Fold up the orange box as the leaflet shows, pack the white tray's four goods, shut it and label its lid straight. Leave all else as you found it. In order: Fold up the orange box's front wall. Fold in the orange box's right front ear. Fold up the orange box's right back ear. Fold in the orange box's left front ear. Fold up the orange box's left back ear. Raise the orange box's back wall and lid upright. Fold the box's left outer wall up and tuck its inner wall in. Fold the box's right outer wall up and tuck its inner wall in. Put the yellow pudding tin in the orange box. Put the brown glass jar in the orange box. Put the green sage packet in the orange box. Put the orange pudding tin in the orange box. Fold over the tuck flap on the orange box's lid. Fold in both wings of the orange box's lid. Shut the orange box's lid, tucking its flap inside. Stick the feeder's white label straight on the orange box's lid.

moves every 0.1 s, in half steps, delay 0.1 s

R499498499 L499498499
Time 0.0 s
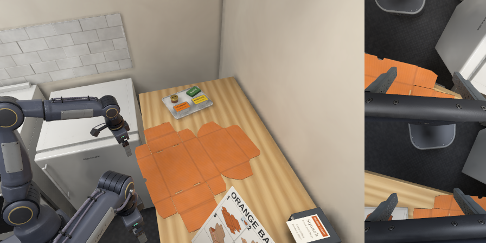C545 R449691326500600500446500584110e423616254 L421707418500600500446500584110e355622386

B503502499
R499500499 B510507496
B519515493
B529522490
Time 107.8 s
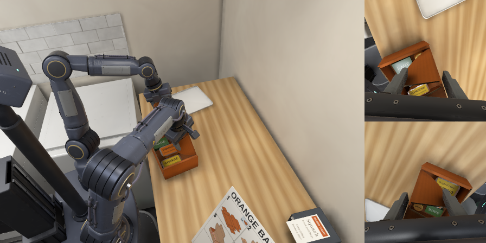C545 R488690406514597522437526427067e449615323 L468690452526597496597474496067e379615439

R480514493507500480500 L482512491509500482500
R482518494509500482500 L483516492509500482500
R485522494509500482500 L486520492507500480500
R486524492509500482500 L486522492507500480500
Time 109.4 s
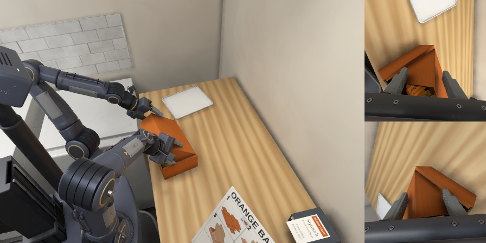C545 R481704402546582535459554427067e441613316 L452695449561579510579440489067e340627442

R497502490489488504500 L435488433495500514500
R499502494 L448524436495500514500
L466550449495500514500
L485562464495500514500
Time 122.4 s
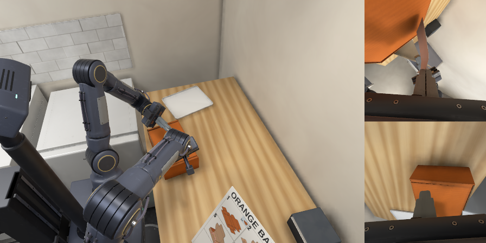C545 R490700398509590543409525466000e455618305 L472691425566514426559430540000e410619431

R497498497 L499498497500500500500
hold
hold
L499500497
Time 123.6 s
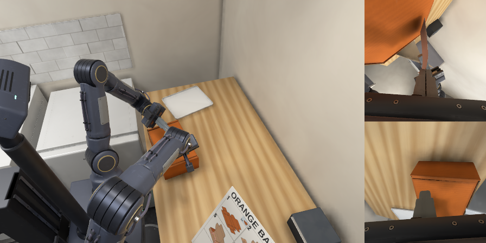C545 R490701406509590543409526466000e457620313 L472693425563516424562430537000e411619432

R488516592 L487510495493504527500
R487518590501498498500 L484512491489502532500
R484522582 L484518491489502532500
R479530547 L486524492489502532500
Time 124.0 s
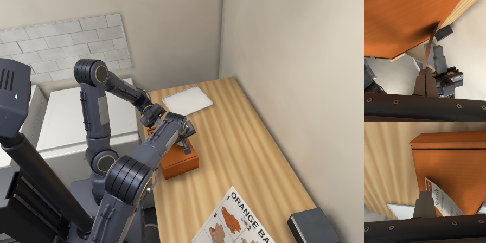C545 R488705423509590543410526465000e458625326 L470696424558523422574446539000e411619431

R475532514 L490524494489502532500
R484518498 L493516495494502521500
R493506495
hold
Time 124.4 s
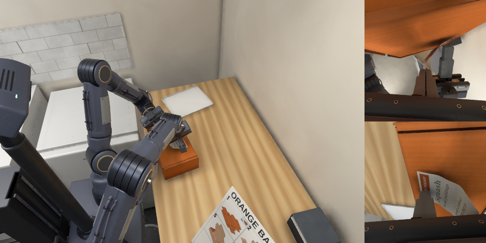C545 R484711428509590543410526465000e457628333 L468700424552529419583463541000e413620432

hold
hold
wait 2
L498496495
hold
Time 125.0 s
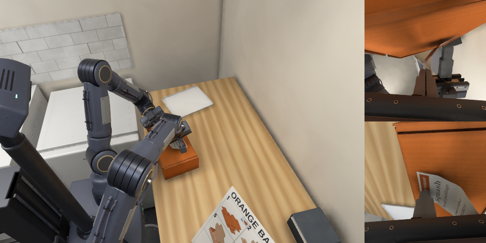C545 R484711428509590543410526465000e457628332 L468700424552529420583463541000e413620432

hold
hold
R500508496500502500500
R499516493e495500507 L498498499500500500512
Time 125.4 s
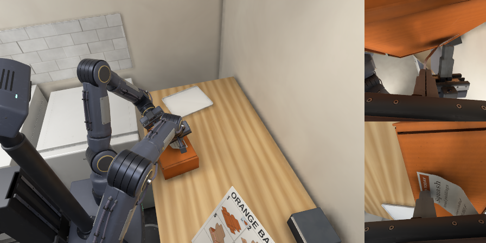C545 R484711427509590544410526465000e457628333 L468700423552529420583463541000e413620432

R498512495
R500508496
hold
hold
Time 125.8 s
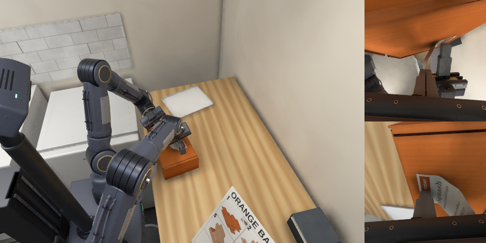C545 R484712427509590544409526466000e457628333 L468700424552529420583463541000e413620432

hold
hold
hold
hold
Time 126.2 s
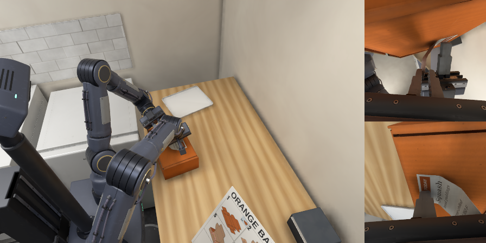C545 R483713427509589544410526466000e457628333 L468700424552529420583463541012e413620432

L481494505
L462490513501500498540
L454488522503500499540
L458486530503500497540
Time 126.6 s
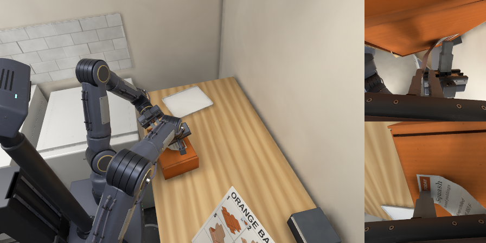C545 R483713427509589544410526466000e457628333 L463699426552529420583462541012e410619431

L462480551509502493540
R498502495 L465476570517502490540
R483488489 L468476578520502489500
R466476482 L470474580520502489500
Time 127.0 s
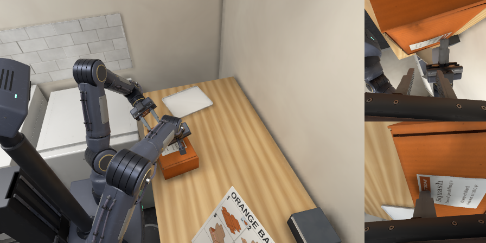C545 R483712427509589544410526466000e456627332 L455695439554533422581454537052e409619432

R457484483 L470474580518502488500
R461506484 L470476574518500488500
R474518489 L481486546512500492500
R486514492
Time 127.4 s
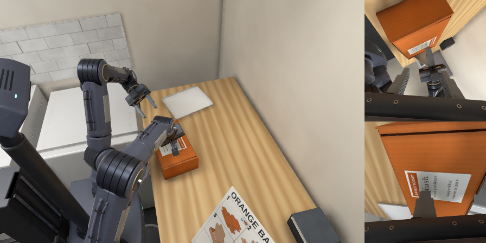C545 R476711424510590543410526466000e452624330 L449690454555538426578444530060e411621435

R480492490 L499498497
R465476486
R457486485
R461508484
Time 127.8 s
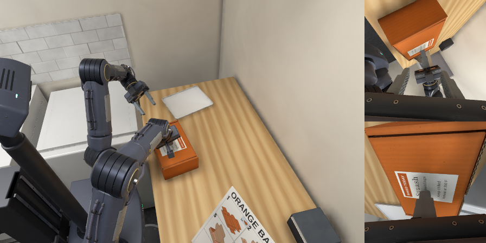C545 R471710422510590543410526466000e449622328 L449690456556539427577443528060e412621436

R477518488
R490510492500500500540
R500466489500500500540
R503424476501500498540
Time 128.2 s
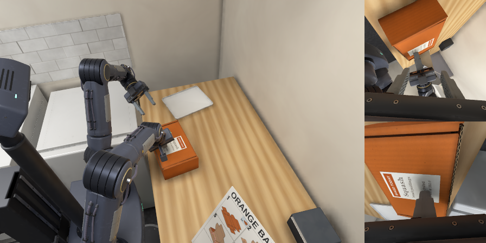C545 R466712420510590543410526466000e447621328 L449690456556539427577443528060e412621436

R510422444500502496540
R516446414497502492540
R522464399496502490540
R522470397496502490534
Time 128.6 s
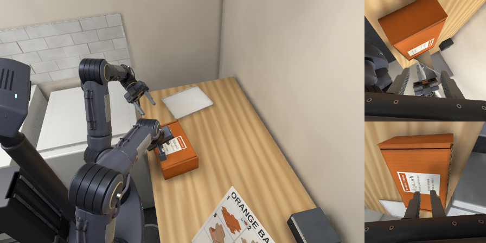C545 R468699409513590543410529467026e444616313 L449690456556539427577443528060e412621436

R522470392493504491500
R521472396495504491500 L499498497
R521472394496502490500
R521472401496502490500
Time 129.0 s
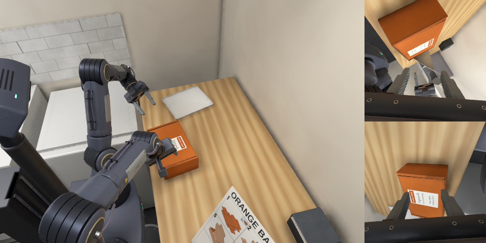C545 R473692387520590539412534468060e438613294 L449690456556539427577443528060e412621436

R510482437496502494500
R502494479
R501500498
hold
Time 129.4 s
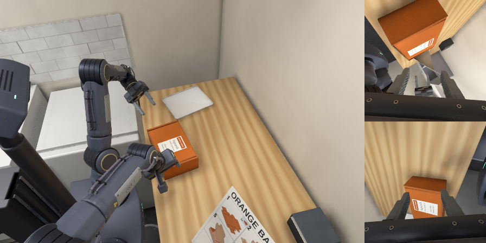C545 R476689373525589537413538468060e434613282 L449690456556539427577443528060e412622436

hold
hold
hold
hold
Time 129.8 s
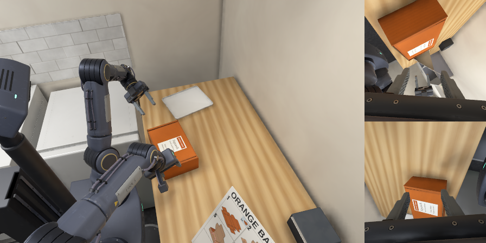C545 R476689373525590537413538468060e434613282 L449690456556539427577443528060e412622436

hold
hold
hold
hold
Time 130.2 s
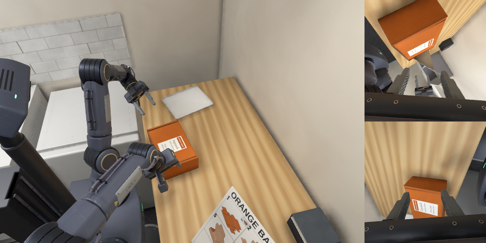C545 R476689373525590537413538468060e434613282 L449690456556539427577443528060e412622436

done
